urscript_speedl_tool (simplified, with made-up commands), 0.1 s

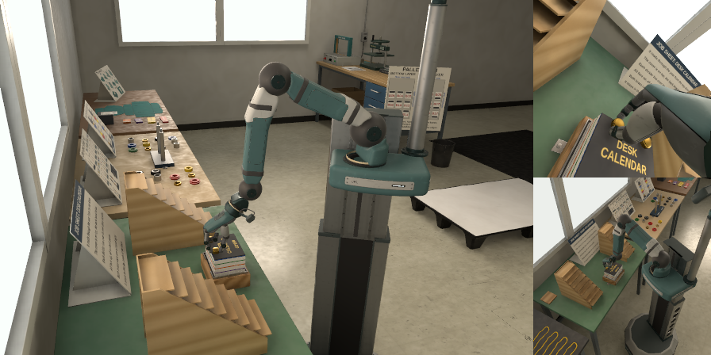R -149 787 1269, 0 100 0, -99 0 -15, 8, tips 16 32 125, 15 64 126, 6 45 70. Base. Camera 1750, 1 38 92, 100 -2 0

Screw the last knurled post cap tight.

speedl(in_tool([0.000, 0.000, 0.000, 0.00, 0.00, 0.00]), a=5)
rq_move(221)
set_thumb([0.000, -0.037, 0.007])
set_index([-0.006, 0.033, 0.000])
set_middle([0.000, 0.000, 0.000])
set_base([0.000, 0.000, 0.00])
